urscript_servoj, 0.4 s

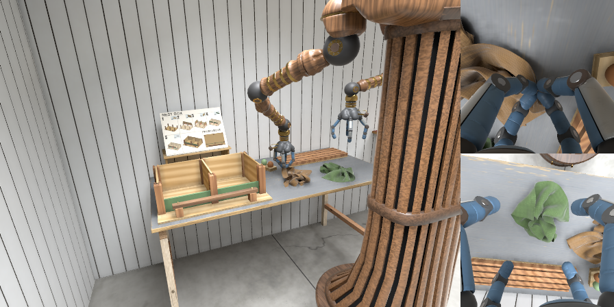R joints 53 81 -115 129 67 -78 28, 481 -184 272, 0 0 -100, 61 79 0, 144, tips 0 -84 179, 79 0 179, 0 79 179, -76 0 179. L joints 30 72 -121 78 76 -57 -69, 679 150 70, -1 0 -100, 59 80 0, 7, tips 0 13 173, 9 -3 172, 0 -13 172, -11 2 172. Torso joints 533. Base. Camera -762 952 683, 92 -27 -30, -30 -95 -7
servoj([0.9316, 1.4101, -1.9988, 2.2553, 1.1676, -1.3536, 0.4939]) # right
rq_move(67) # right
set_thumb([0.000, -0.084, 0.179]) # right
set_index([0.079, 0.000, 0.179]) # right
set_middle([0.000, 0.079, 0.179]) # right
set_ring([-0.076, 0.000, 0.179]) # right
servoj([0.5187, 1.2524, -2.1181, 1.3648, 1.3242, -0.9903, -1.1975]) # left
rq_move(246) # left
set_thumb([0.000, 0.013, 0.173]) # left
set_index([0.009, -0.003, 0.172]) # left
set_middle([0.000, -0.013, 0.172]) # left
set_ring([-0.011, 0.002, 0.172]) # left
set_torso([0.533])
set_base([0.000, 0.000, 0.0000])

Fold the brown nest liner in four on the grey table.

servoj([0.7665, 1.3911, -2.0062, 2.2155, 1.1475, -1.3440, 0.3928]) # right
rq_move(108) # right
set_thumb([0.000, -0.070, 0.179]) # right
set_index([0.059, 0.000, 0.179]) # right
set_middle([0.000, 0.060, 0.179]) # right
set_ring([-0.057, 0.000, 0.179]) # right
servoj([0.5185, 1.2507, -2.1189, 1.3635, 1.3229, -0.9887, -1.1973]) # left
rq_move(255) # left
set_thumb([0.000, -0.006, 0.160]) # left
set_index([-0.017, 0.000, 0.151]) # left
set_middle([0.000, 0.016, 0.150]) # left
set_ring([0.017, 0.000, 0.150]) # left
set_torso([0.534])
set_base([0.000, 0.000, -0.0002])
